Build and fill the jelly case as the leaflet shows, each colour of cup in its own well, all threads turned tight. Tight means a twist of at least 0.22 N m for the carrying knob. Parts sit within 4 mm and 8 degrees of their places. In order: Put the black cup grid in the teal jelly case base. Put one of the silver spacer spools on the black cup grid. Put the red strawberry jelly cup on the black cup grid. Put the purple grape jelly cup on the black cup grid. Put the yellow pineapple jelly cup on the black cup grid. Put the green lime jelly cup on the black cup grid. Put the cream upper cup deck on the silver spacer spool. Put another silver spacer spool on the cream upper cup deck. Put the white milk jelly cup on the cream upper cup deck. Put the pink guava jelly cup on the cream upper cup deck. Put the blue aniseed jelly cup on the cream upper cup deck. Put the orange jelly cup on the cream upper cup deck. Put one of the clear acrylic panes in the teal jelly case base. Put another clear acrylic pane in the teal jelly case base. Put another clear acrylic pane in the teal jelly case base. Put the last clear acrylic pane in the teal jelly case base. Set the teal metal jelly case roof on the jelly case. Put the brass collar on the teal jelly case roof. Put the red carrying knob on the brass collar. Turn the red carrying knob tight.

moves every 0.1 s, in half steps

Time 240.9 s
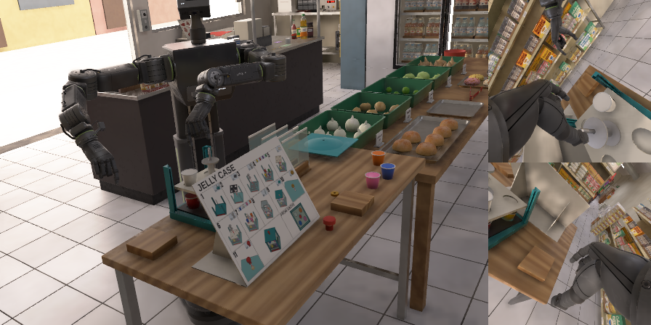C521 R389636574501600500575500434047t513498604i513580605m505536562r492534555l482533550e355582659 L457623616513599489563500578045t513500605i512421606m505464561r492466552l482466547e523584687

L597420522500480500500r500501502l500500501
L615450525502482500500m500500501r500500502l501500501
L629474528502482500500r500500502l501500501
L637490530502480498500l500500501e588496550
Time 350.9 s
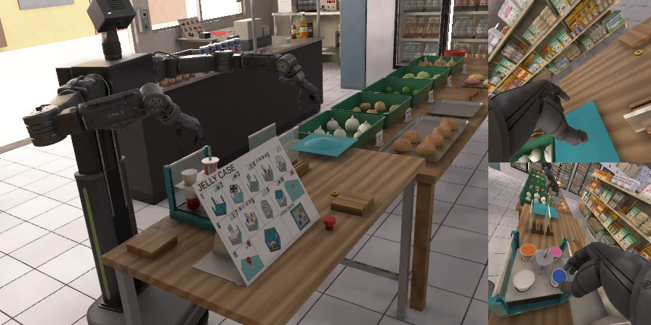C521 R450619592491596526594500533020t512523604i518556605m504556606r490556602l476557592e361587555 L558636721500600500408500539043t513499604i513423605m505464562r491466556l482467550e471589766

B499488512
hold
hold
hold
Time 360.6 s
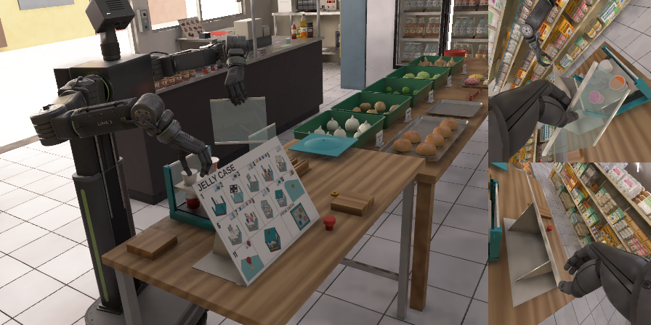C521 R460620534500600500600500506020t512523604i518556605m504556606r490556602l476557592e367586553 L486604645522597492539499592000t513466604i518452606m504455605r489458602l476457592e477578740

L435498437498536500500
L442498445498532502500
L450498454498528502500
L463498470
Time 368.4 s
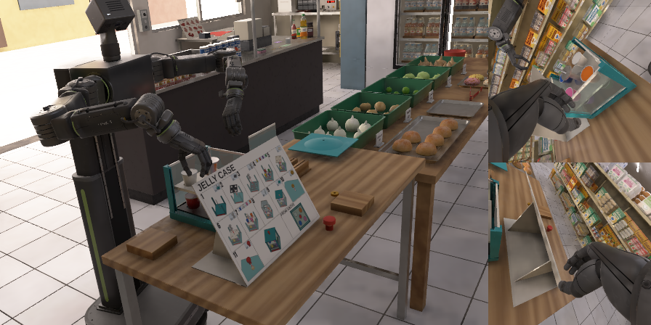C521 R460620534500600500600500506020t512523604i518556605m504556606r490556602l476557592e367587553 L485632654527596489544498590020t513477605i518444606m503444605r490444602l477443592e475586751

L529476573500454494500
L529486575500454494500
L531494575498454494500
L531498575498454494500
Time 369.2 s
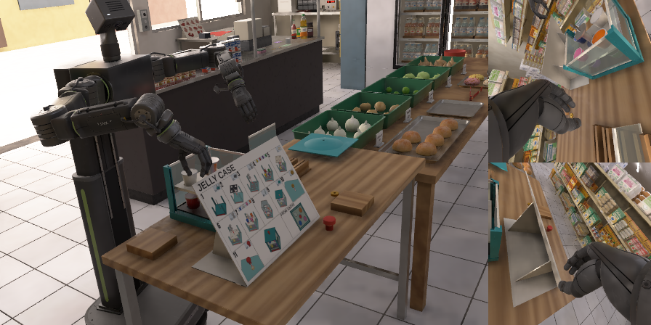C521 R460620534500600500600500506020t512523604i518556605m504556606r490556602l476557592e367587553 L496630680536593506490498599020t513477605i518444606m503444605r490444602l477443592e464584773

L531512573498454492500e470502539
L531520571498454494500
L531528569498454494500
L529534569498454494500
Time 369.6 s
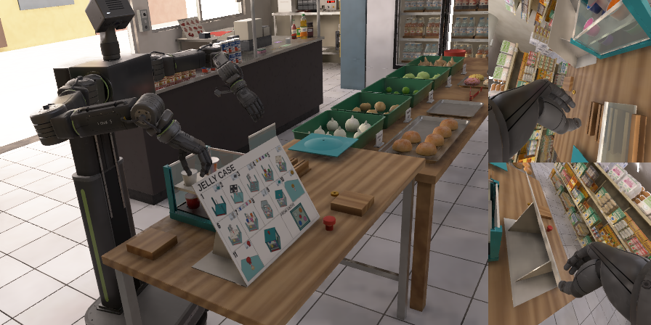C521 R460620534500600500600500506020t512523604i518556605m504556606r490556602l476557592e367586553 L502633692536592515463500593020t513477605i518444606m503444605r490444602l477443592e458585779

L529536569500454492500
L527534567500454492500
L525530561500460494500
L520526549500466494500
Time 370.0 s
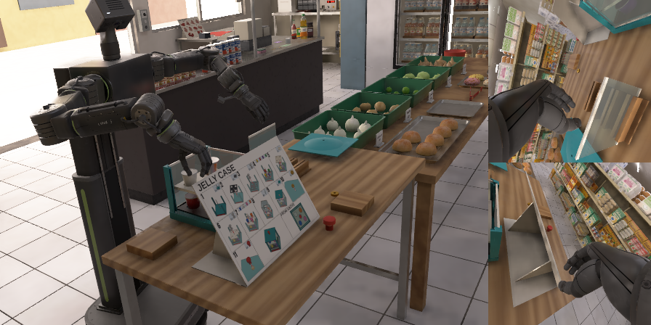C521 R460620534500600500600500506020t512523604i518556605m504556606r490556602l476557592e367586553 L507639704535591524440502580020t513477605i518444606m503444605r490444602l477443592e455588783

L513516533500478496500
L505508516
hold
hold
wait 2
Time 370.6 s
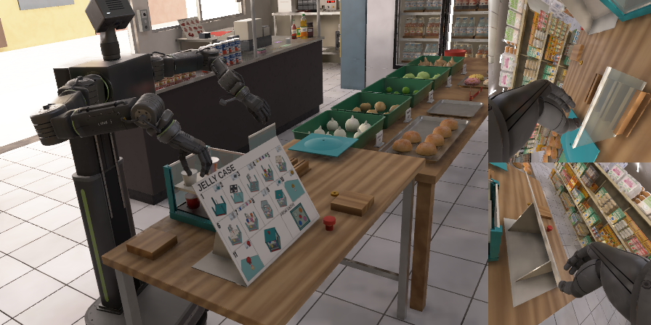C521 R460620534500600500600500506020t512523604i518556605m504556606r490556602l476557592e367586553 L508641707534590526435503576020t513477605i518444606m503444605r490444602l477443592e454588784

hold
L498500500
hold
hold
L498498500
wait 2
L498510500
L498524500
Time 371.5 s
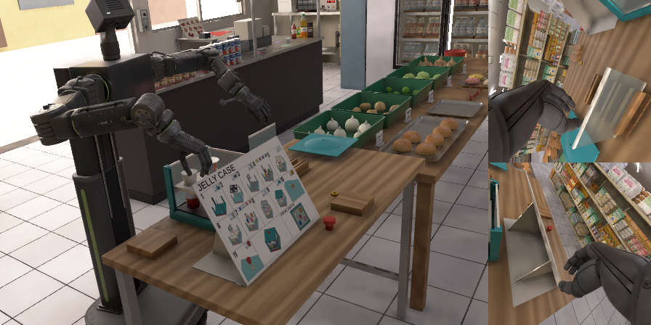C521 R460620534500600500600500506020t512523604i518556605m504556606r490556602l476557592e367586553 L508641706534590526435503576020t513477605i518444606m503444605r490444602l477443592e454589783

L498538500
L498544500
L496546500
L496542500498500500500
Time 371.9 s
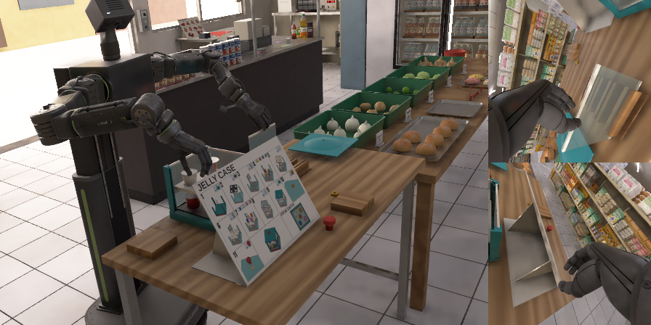C521 R460620534500600500600500506020t512523604i518556605m504556606r490556602l476557592e367586553 L508649706534590526435503576020t513477605i518444606m503444605r490444602l477443592e455591782

L496532500
L498522502
hold
hold
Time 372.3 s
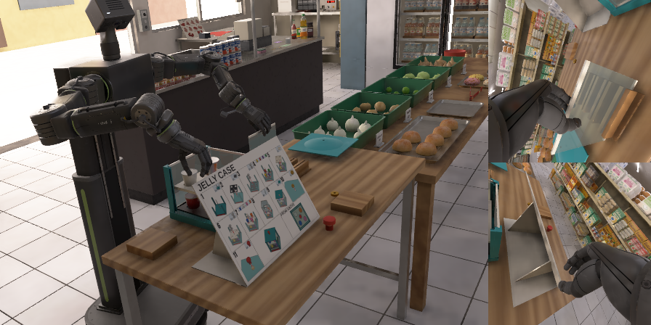C521 R460620534500600500600500506020t512523604i518556605m504556606r490556602l476557592e367586553 L508653706534590526435503576020t513477605i518444606m503444605r490444602l477443592e455593782

hold
Lt500495500i500504500m500503500r500504500l500503500
Lt500493500i500506500m500505500r500506500l500505500
Lt500493500i500506500m500505500r500506500l500505500
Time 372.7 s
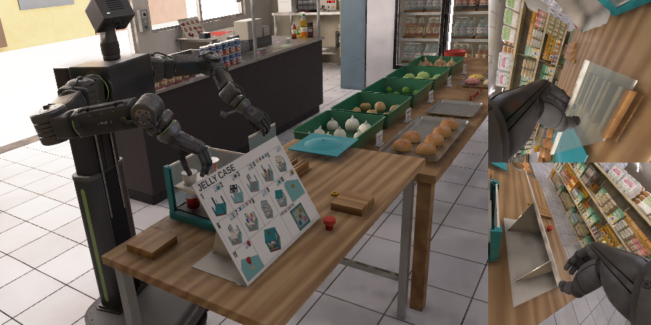C521 R460620534500600500600500506020t512523604i518556605m504556606r490556602l476557592e367586553 L508653706534590526435503576012t513472605i518448606m503448605r490448603l477446592e455593782

Lt500494500i500507500m500505500r500506500l500506500
Lt500494500i500506500m500505500r500506500l500506500
Lt500494500i500507500m500506500r500506500l500506499
Lt500499499i500502499m500506499r500505499l500505499
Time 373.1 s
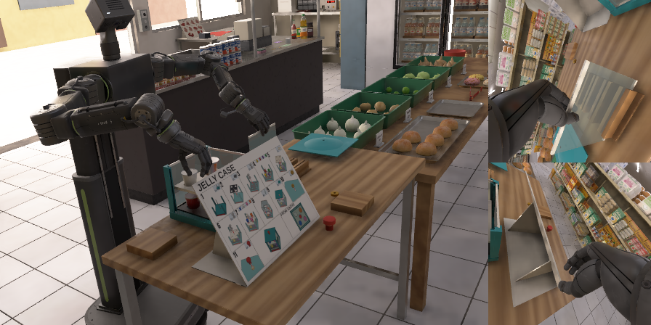C521 R460620534500600500600500506020t512523604i518556605m504556606r490556602l476557592e367586553 L508653706534590526435503576002t513468606i518453607m503454606r489456603l477454592e455593782

Lt500496499i500504499m500501500r500505499l500505500
Lt500491497i499506498m500500499r500504500l500505500
Lt501486495i499508497m500500499
Lt501485494i499509496m500502498r500502499
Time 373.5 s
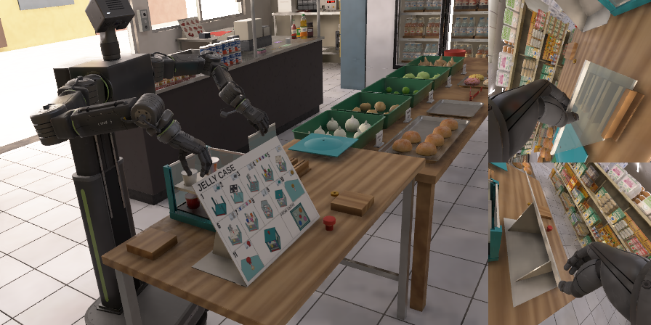C521 R460620534500600500600500506020t512523604i518556605m504556606r490556602l476557592e367586553 L508653706534590526435503576000t513467605i518454606m503455605r489459603l477459592e455593782

Lr501503498
Lt501487495r501504498
L498492502m500501500r501503499
L498482502t500488496i499509497
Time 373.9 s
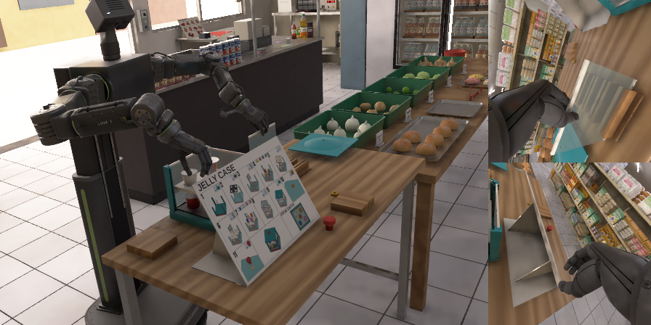C521 R460620534500600500600500506020t512523604i518556605m504556606r490556602l476557592e367586553 L508653706534590526435503576000t513467605i518454606m503455604r489459603l477459592e455593782

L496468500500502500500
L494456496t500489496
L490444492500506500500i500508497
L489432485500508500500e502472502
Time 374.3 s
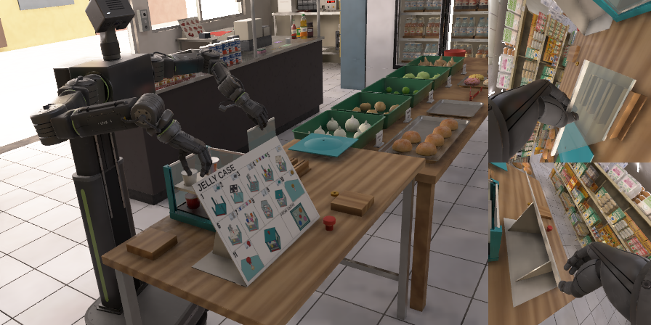C521 R460620534500600500600500506020t512523604i518556605m504556606r490556602l476557592e367586553 L507645705535590525436503577000t513467605i518454606m503455605r490459602l477459592e455591783

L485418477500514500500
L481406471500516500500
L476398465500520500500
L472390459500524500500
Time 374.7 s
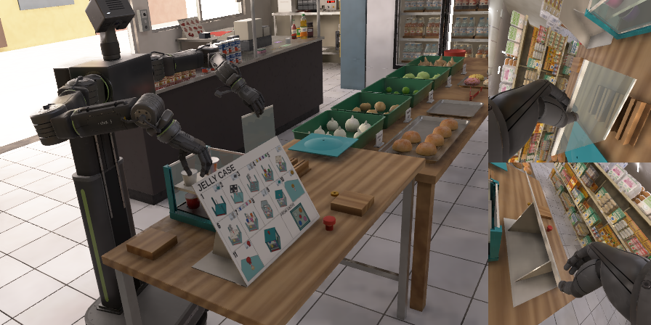C521 R460620534500600500600500506020t512523604i518556605m504556606r490556602l476557592e367586553 L504630700537590521444503583000t513467605i518454606m503455605r490459602l477459591e455586783

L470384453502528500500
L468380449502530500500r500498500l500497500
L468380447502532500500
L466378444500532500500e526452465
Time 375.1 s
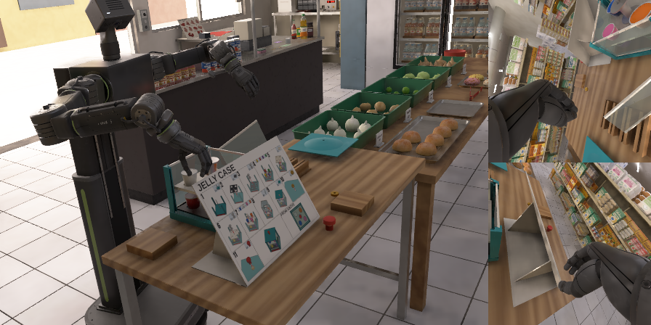C521 R460620534500600500600500506020t512523604i518556605m504556606r490556602l476557592e367586553 L499609690540590516460502592000t512462603i518456605m503456604r490459602l477457591e458579779

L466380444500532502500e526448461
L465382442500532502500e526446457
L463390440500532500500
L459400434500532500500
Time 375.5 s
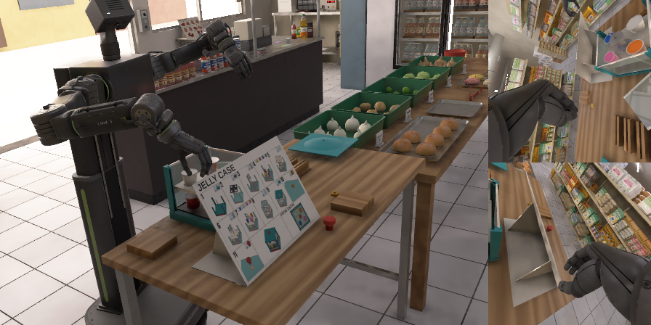C521 R460620534500600500600500506020t512523604i518556605m504556606r490556602l476557592e367586553 L493589680542590508478501598000t512462603i518456605m503456604r490459602l477456592e463570772

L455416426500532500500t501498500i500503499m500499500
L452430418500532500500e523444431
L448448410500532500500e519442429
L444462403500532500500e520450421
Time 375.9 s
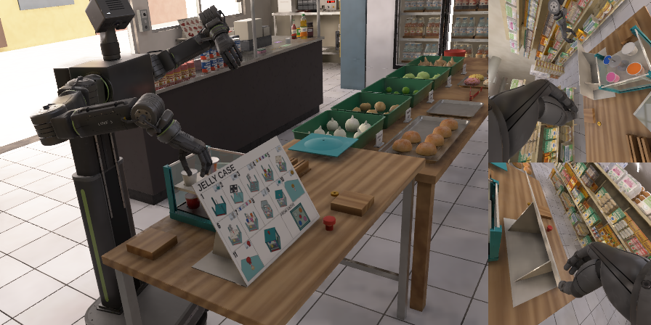C521 R460620534500600500600500506020t512523604i518556605m504556606r490556602l476557592e367586553 L485578664543590500497501600000t512463604i518456605m503455604r490459602l477456592e467561760

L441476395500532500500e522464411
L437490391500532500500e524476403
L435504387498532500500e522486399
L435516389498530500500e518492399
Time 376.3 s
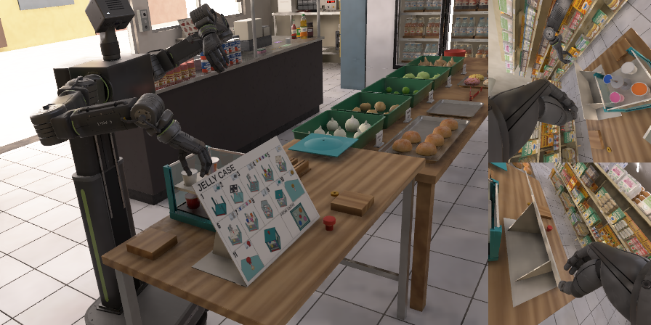C521 R460620534500600500600500506020t512523604i518556605m504556606r490556602l476557592e367586553 L474576645542591493516500599000t512463604i518456605m503455604r490459602l477456592e471555744

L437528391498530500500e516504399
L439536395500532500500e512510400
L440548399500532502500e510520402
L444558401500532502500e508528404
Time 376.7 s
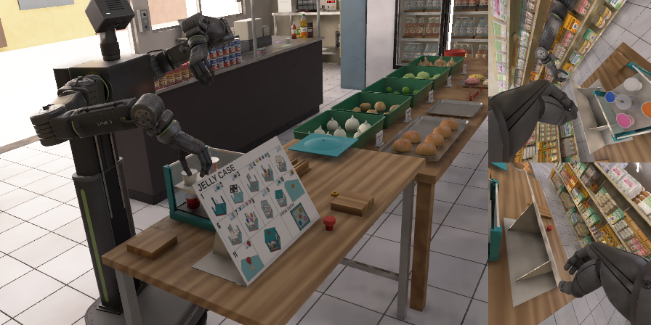C521 R460620534500600500600500506020t512523604i518556605m504556606r490556602l476557592e367586553 L463583626539591486534500594000t512463604i518456605m503455604r490459602l477456592e473556726

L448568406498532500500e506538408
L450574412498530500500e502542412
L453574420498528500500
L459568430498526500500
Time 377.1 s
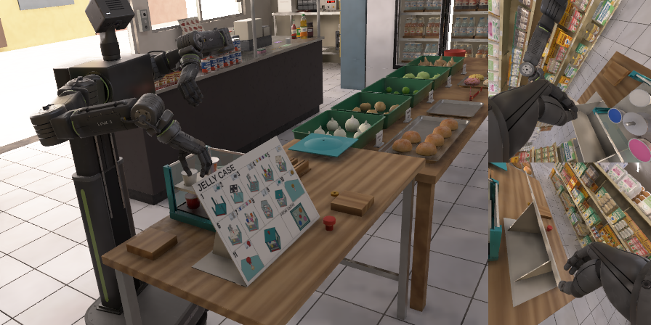C521 R460620534500600500600500506020t512523604i518556605m504556606r490556602l476557592e367586553 L455595610536591479550500586000t512463604i518456605m503455604r490459602l477456592e473562711

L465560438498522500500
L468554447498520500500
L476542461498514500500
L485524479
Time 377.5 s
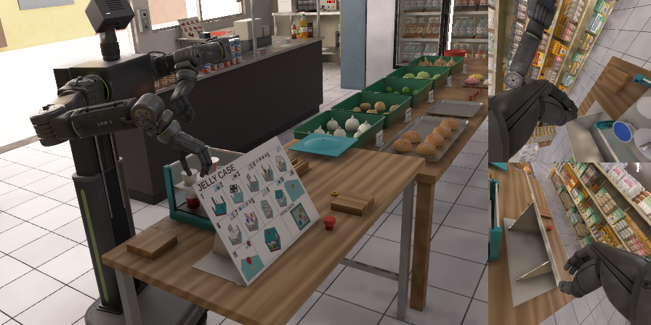C521 R460620534500600500600500506020t512523604i518556605m504556606r490556602l476557592e367586553 L450604600533591475560500580000t512463604i518456605m503455604r490459602l477456592e472569701

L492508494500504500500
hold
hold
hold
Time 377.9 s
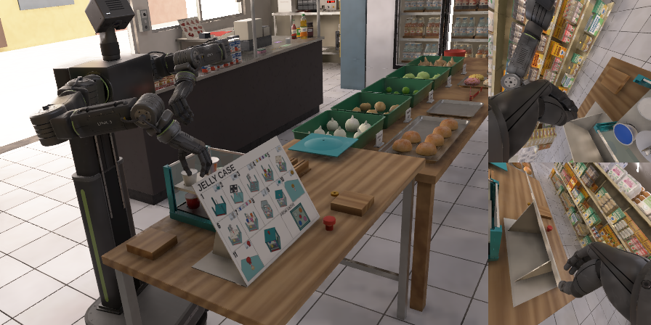C521 R460620534500600500600500506020t512523604i518556605m504556606r490556602l476557592e367586553 L449604600533591475561500580000t512463604i518456605m503455604r490459602l477456592e472569699

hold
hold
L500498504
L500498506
